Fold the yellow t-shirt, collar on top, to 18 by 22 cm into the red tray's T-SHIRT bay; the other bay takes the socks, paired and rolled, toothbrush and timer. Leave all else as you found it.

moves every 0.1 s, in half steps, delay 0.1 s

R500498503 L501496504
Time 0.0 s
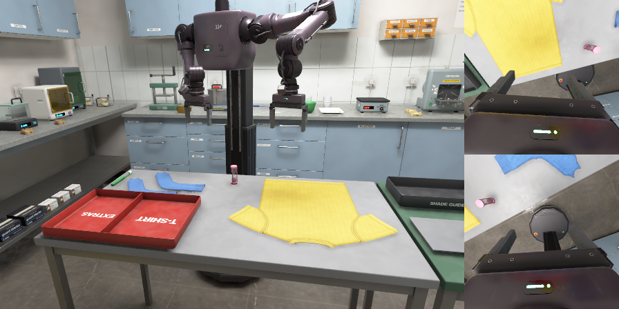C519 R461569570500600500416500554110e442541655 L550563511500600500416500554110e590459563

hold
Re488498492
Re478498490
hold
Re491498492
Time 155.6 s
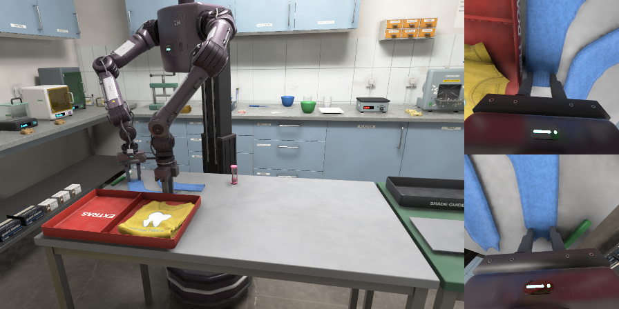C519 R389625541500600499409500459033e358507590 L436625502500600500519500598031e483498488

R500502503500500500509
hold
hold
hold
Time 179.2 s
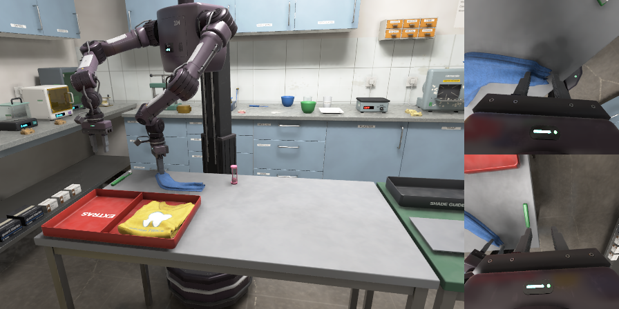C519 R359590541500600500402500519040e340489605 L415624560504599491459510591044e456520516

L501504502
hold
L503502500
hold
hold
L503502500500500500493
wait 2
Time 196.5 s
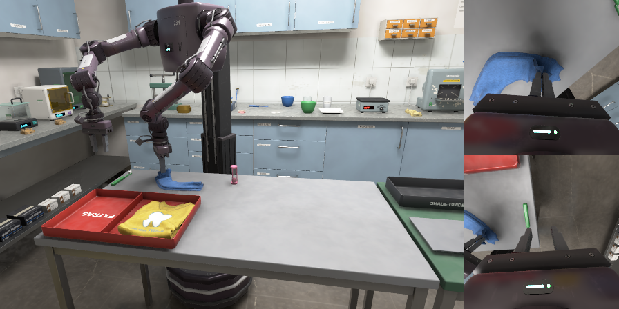C519 R359590541500600500402500519040e340489605 L421617545498600506459494591003e473510497

L508504482518500508500
L507504484516500507500
L507506486515500505500
L507508486514500507500
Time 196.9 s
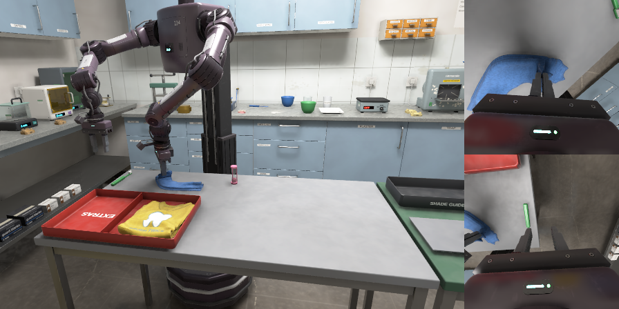C519 R359590541500600500402500519040e340489605 L423618541492598519460480589003e481508494

L507510489511500507500
L507510489510500505500
L505508490505500503500
L503504495504500502500
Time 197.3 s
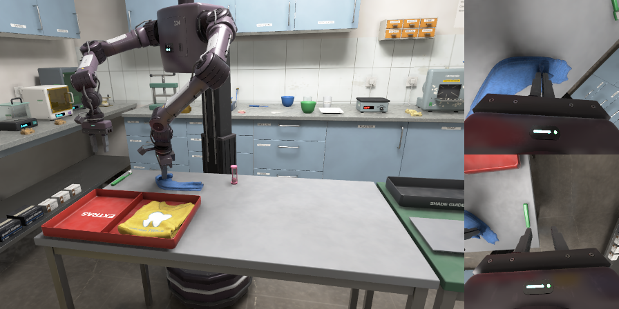C519 R359590541500600500402500519040e340489605 L424621538488596526461471588003e485508493

hold
hold
L501500502
hold
hold
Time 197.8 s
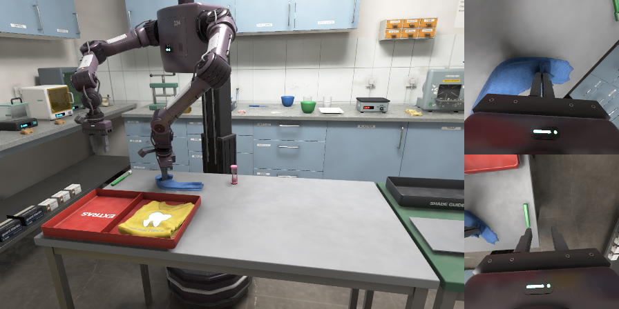C519 R359590541500600500402500519040e340489605 L424621538488595528461470587003e486508493

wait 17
L501500502493500498510
L502502499485500495511
L502502499479500491500
L502502499478500490516
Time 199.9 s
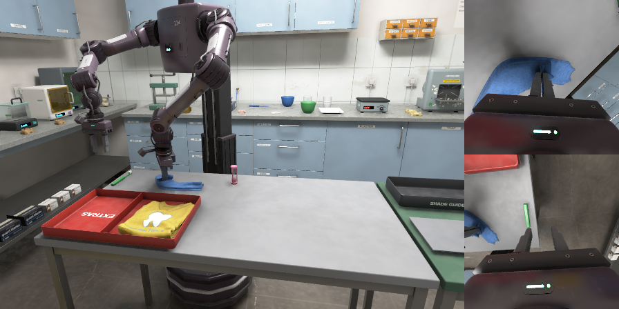C519 R359590541500600500402500519040e340489605 L424622537490597520460477589003e482509494

L503502497477500488500
L506502495475500490505e459504514
L506502492477500491500
L508500491478500490500
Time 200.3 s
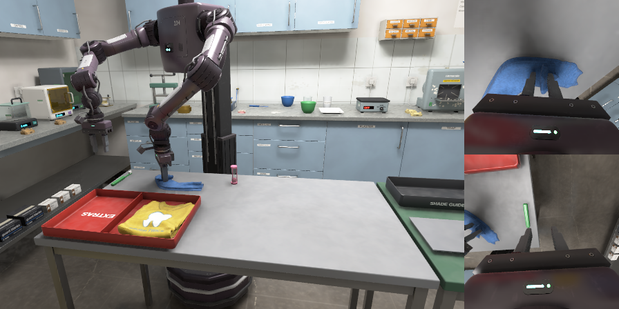C519 R359590541500600500402500519040e340489605 L425622536498600503459497591024e474510497

L511500491481500490500
L509500489482500492500
L511500488484500493500
L511500488488500495500
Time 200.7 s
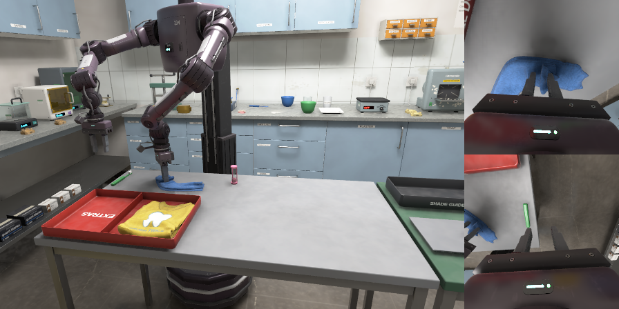C519 R359590541500600500402500519040e340489605 L426623534505599488460513591024e469512500

L511500488490500495500
L511500485492500497500
L510500484493500498500
L511500482493500498500
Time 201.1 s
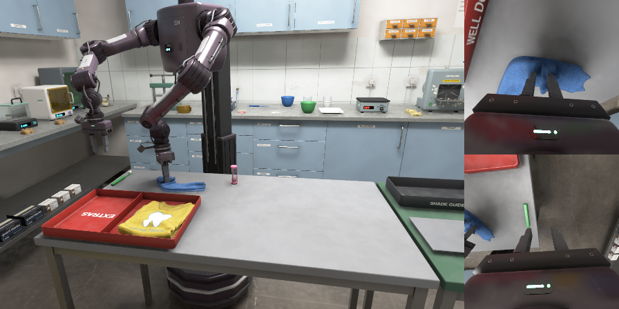C519 R359590541500600500402500519040e340489605 L428622531508598481460520589024e468512500

L511502485
L510502487497500497500
L508500488
L506502492497500500500
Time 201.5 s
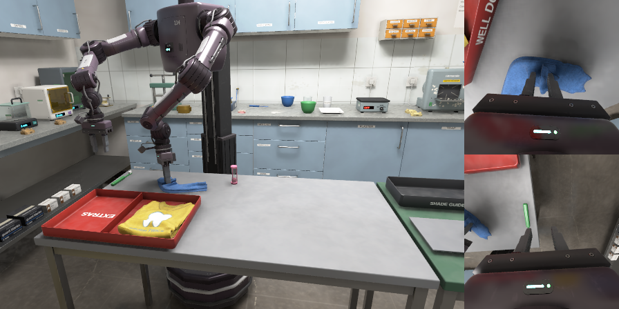C519 R359590541500600500402500519040e340489605 L430622527510597478461524589024e469512500

hold
hold
hold
L504498499500500500503
L504492499499500498504e493494498
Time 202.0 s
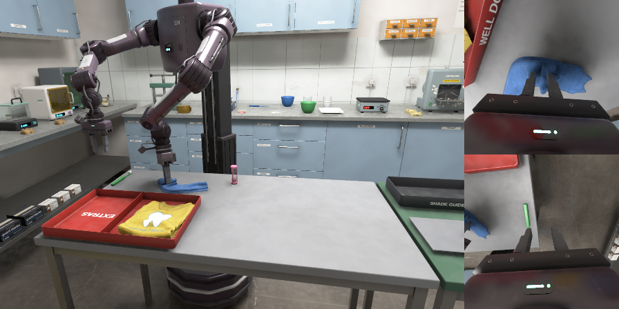C519 R359590541500600500402500519040e340489605 L430622527510597478460524589024e469512500

L503490497e490492498
L503486497497500500508
L506486495
L505486490499500498504
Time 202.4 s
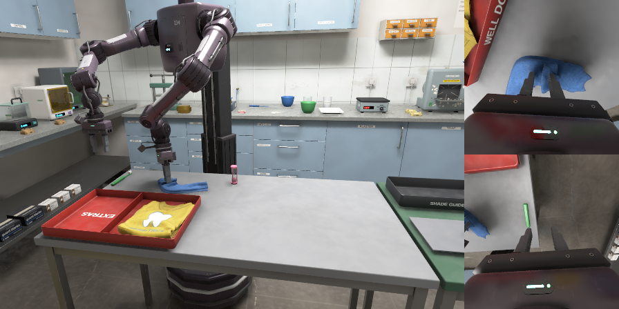C519 R359590541500600500402500519040e340489605 L431620526510597476461526588032e469510499

L508486488499500498500
L508486488497500500504
L507488489
L505492493
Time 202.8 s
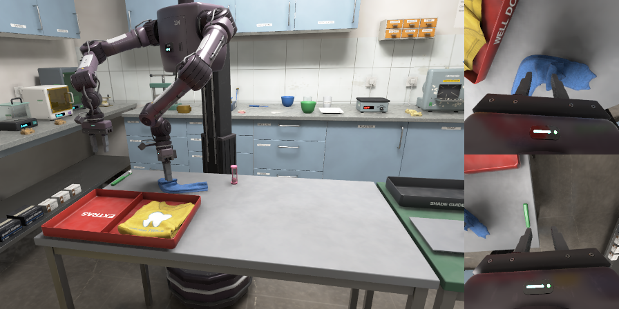C519 R359590541500600500402500519040e340489605 L432617523511596475461528588040e470509497

L505496496
L502498499
hold
hold
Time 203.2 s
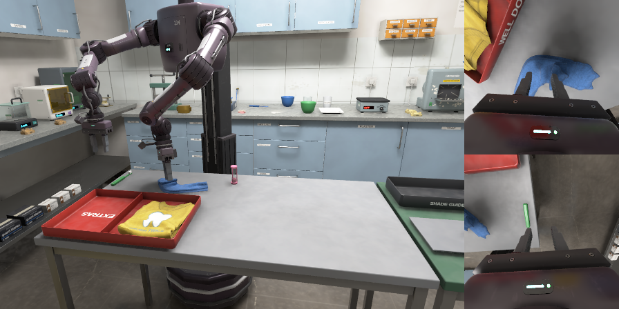C519 R359590541500600500402500519040e340489605 L432616522511596475461528588040e471508497

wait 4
L501498504
hold
L501500502
hold
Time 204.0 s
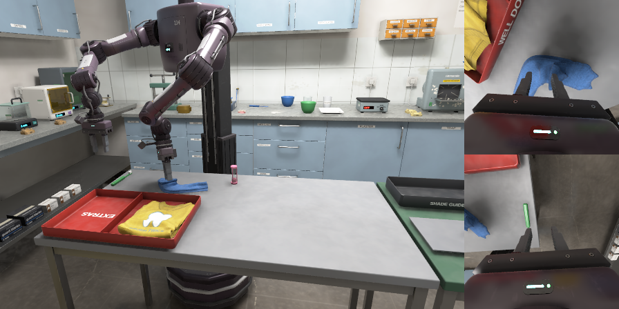C519 R359590541500600500402500519040e340489605 L432616522511596475461528588040e470508497

L499500508
L496498520504500502500
L490500532508500503500
L488502542510498505500
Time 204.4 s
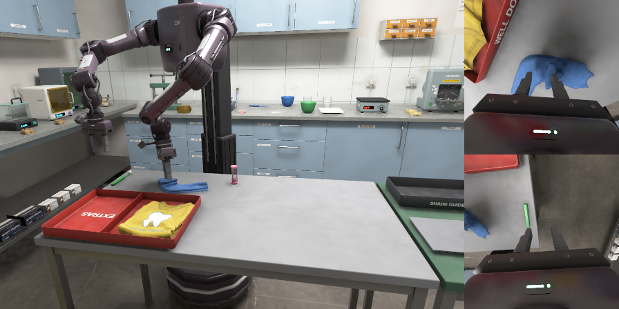C519 R359590541500600500402500519040e340489605 L431617526510597478460524589040e470509498

L486502549512500505500
L485502550512500505500
L484504546512500505500e491506508
L486506539511500507500e491502505
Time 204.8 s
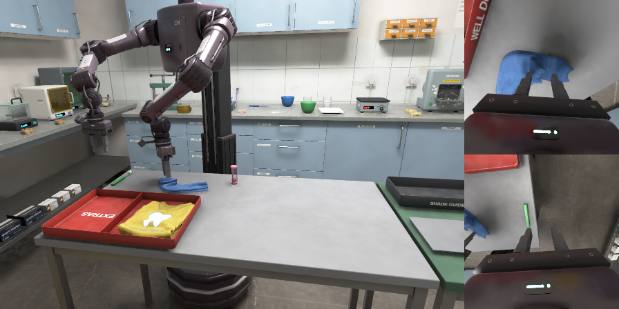C519 R359590541500600500402500519040e340489605 L427618537506599487459515590040e469511500

L489506530510500505500
L492508525508500503500
L493512519508500503500
L494516518508500503500
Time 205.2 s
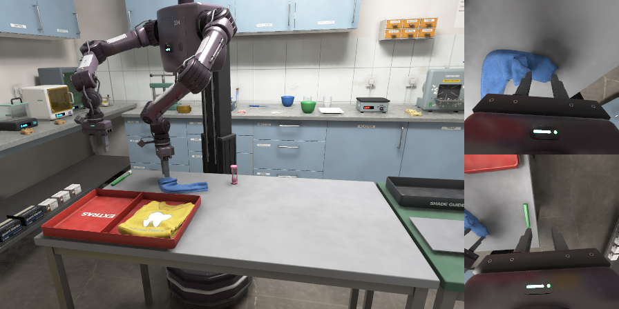C519 R359590541500600500402500519040e340489605 L424620542503600493459507591040e469513501

L496518514507500505500
L498516510505500503500
L500512506
L503510503
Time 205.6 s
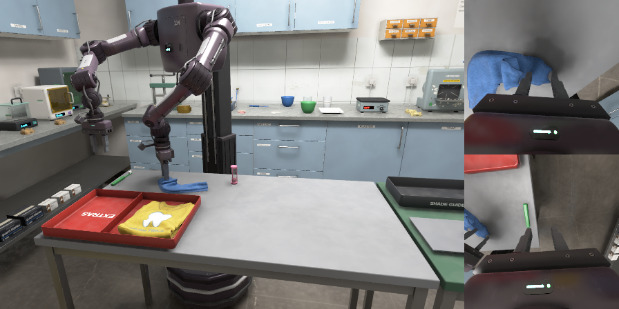C519 R359590541500600500402500519040e340489605 L424623544501600497459503591040e469514502

L503508503
L501508502
L503506500
L503504500
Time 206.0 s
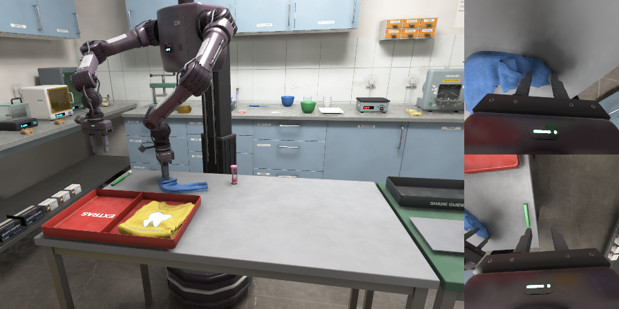C519 R359590541500600500402500519040e340489605 L424625544501600497459503591040e469515502

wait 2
L503506500500500500496
hold
L503504500501500502491
L503504497
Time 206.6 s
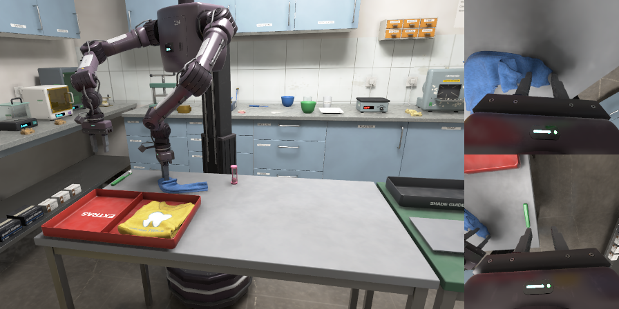C519 R359590541500600500402500519040e340489605 L424625544501600497459504591040e469515502

L505504496503500500486
L504504499
L506504498503500500492
L505504496
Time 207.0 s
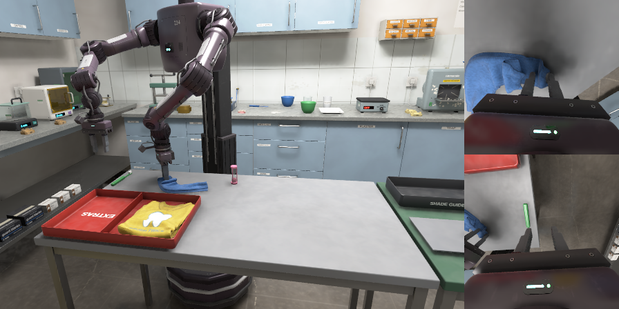C519 R359590541500600500402500519040e340489605 L424625544501600498459503591019e470514501

L506506498501500502497
L506506495
L506506495501500502495
L506506495
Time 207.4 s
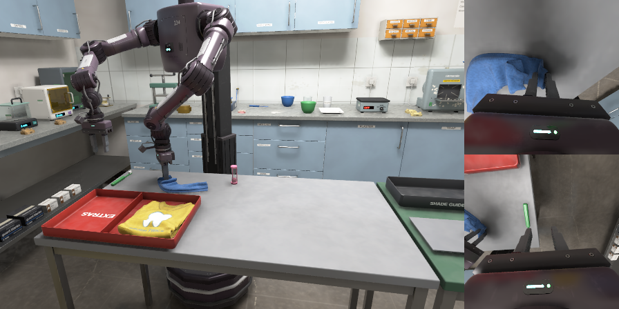C519 R359590541500600500402500519040e340489605 L424625543500600498459502591010e471514501

L506506495502500499495
L508506494502500499495
L506506495
L508506494
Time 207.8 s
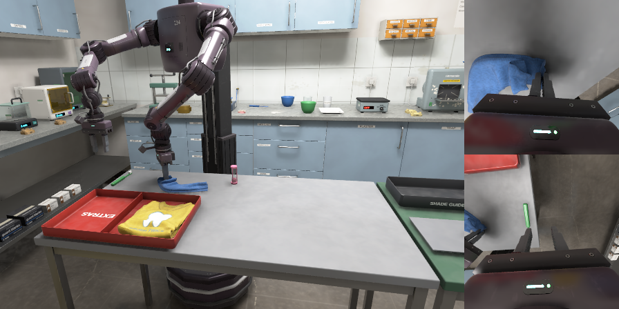C519 R359590541500600500402500519040e340489605 L424625542500600500459500591004e472514500

hold
L506506495
hold
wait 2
L506500495501498502500
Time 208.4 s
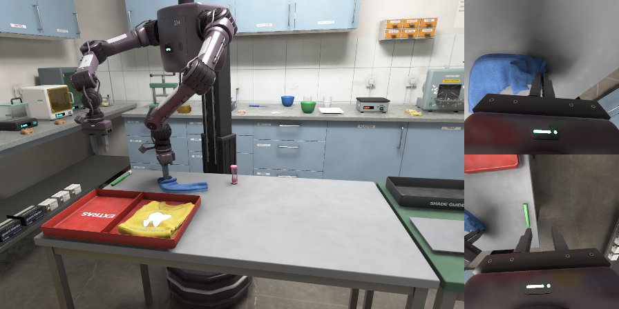C519 R359590541500600500402500519040e340489605 L425625542500600500459500591004e472513500

L506492495
L505486496504500502500
L503480497508500503500
L503480497510500505500
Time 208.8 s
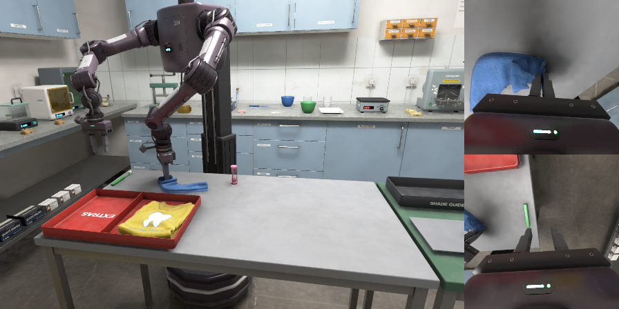C519 R359590541500600500402500519040e340489605 L425623541499600502459497591004e476512497

L505482496510500505500e516480481
L505484490514500507500
L505486488518500508500
L508490485522500510500
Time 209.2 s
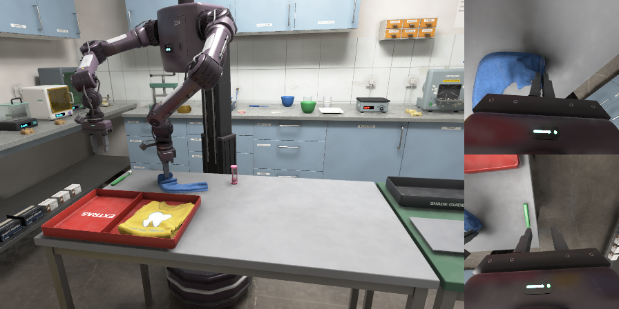C519 R359590541500600500402500519040e340489605 L426619539494599512459487590004e482507493

L510490484525500510500
L508492482526500512500
L507494484526500512500
L508498485525500510500
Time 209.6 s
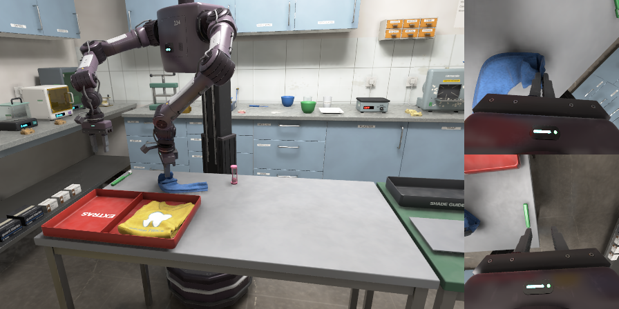C519 R359590541500600500402500519040e340489605 L428617535486594530461467586003e492504490

L508502485522500510500
L507504486523500512500
L507504486525500510500
L505504485522500510500
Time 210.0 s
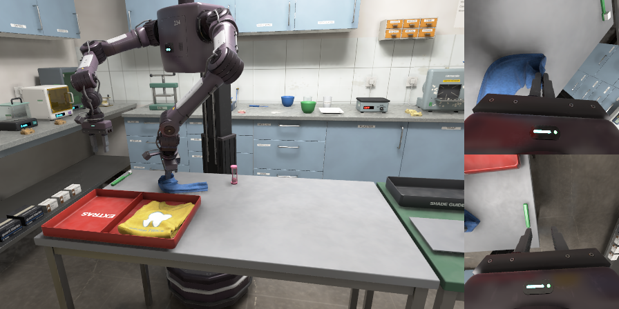C519 R359590541500600500402500519040e340489605 L429618531479586547465448578003e497504491

L505506488518500508500
L505504493514500507500
L503502497510500505500
hold
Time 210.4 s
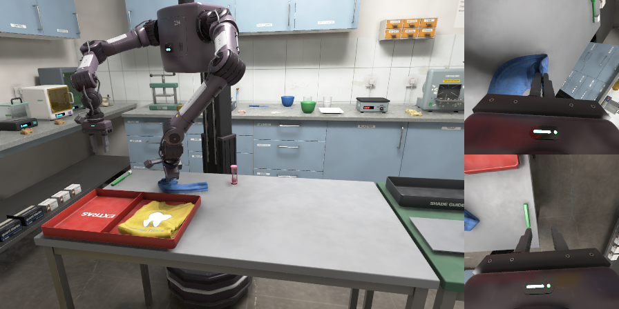C519 R359590540500600500402500519040e340489605 L430619529474577557468437571003e497506492

L501500502
hold
hold
L502500499503500500500
L503502495504500502500
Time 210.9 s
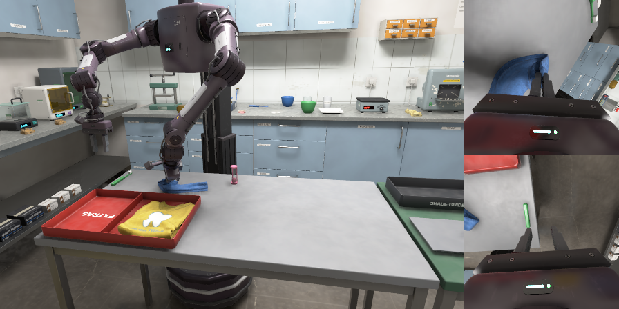C519 R359590541500600500402500519040e340489605 L430619528473577559469436570003e497506492

L505504496504500502500
L505504496
L503502497501500502500
hold
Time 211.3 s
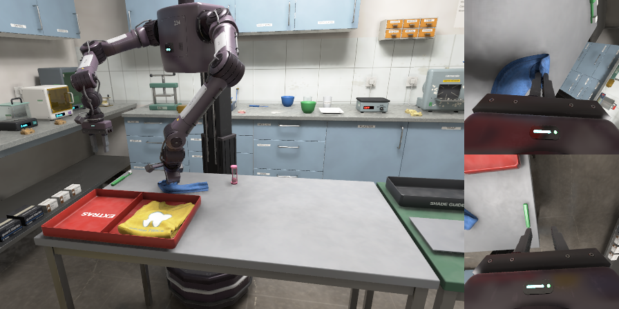C519 R359590540500600500402500519040e340489605 L431620527473575561469434568003e496507492

hold
hold
L501498502496500498506
L502498499492500497512
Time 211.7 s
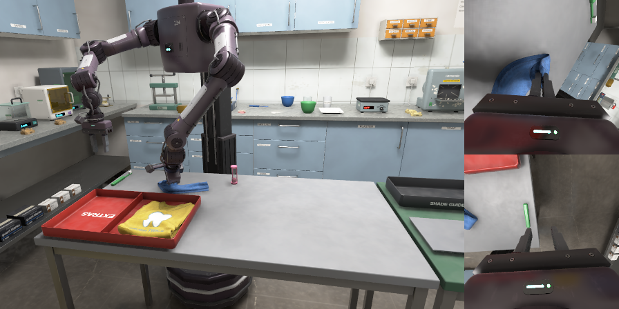C519 R359590541500600500402500519040e340489605 L431620527472575560469434568003e496507492

L502500499489500493500
L503500500485500492517
L503498497482500492500e494486492
L503498495479500491504
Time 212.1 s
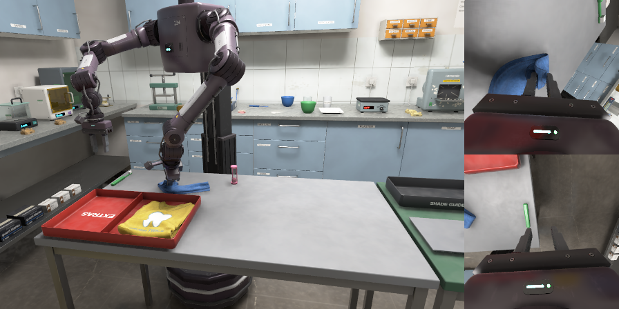C519 R359590541500600500402500519040e340489605 L431620526477583551466444575020e497504491

L503498495477500491500
L506500495474500488504
L505498496474500488500
L503498497474500488504
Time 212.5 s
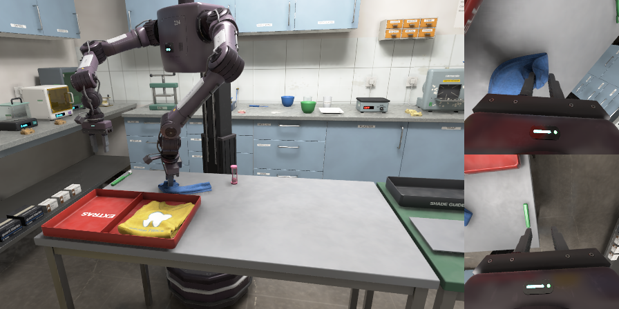C519 R359590541500600500402500519040e340489605 L432620525484592535462462584028e495503490

L502496496471500488500
L500490497470500486503
L502486499470500486500
L502486499470500486503e456500501
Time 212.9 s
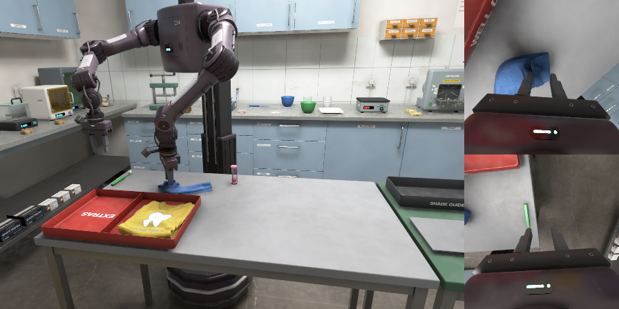C519 R359590541500600500402500519040e340489605 L432618524494599513459486590035e490503490

L502488499477500488500e457500502
L500490500484500493500
hold
hold
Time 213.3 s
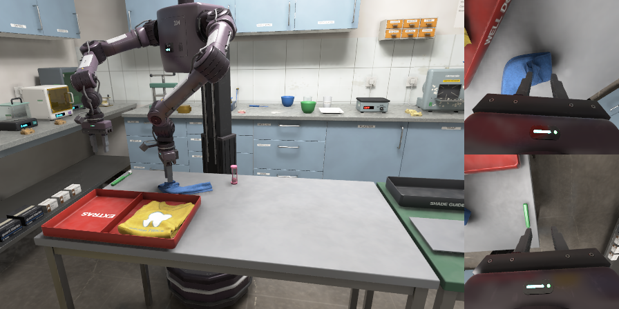C519 R359590541500600500402500519040e340489605 L432616523500600500458500591038e484503490

L503498500
hold
L500498503499500498500
L495500504495494497500
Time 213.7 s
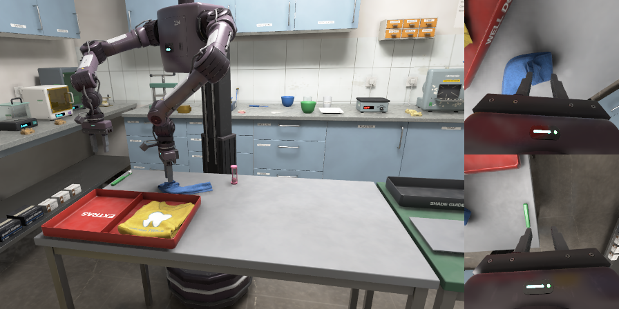C519 R359590541500600500402500519040e340489605 L432616523500600500458500591038e484503490

L492500506490486495500
L491502508486482493500
L491502508485480492503
L490502506488480492500
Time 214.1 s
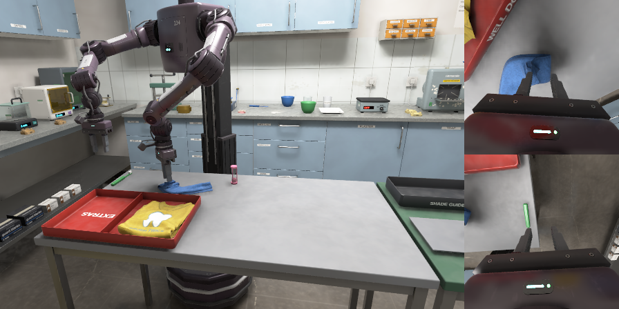C519 R359590541500600500402500519040e340489605 L430617524506599491447511584038e477507493

L494504505492484494500
L500508503495490497500
L501510502496496498500
L503514500497498500500
